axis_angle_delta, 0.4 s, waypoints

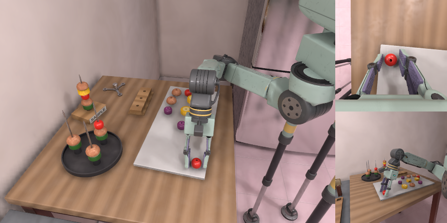R 567 39 38, 13 35 -93, 94 -35 0, 40. Base. Camera 730 498 613, -13 -77 -62, -98 18 -2

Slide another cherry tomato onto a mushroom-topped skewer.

position: 0.0 0.0 0.1; rotation: -0.78 -0.62 -0.08 0.1; gripper: 2.8
base: 0.0 0.0 0.0
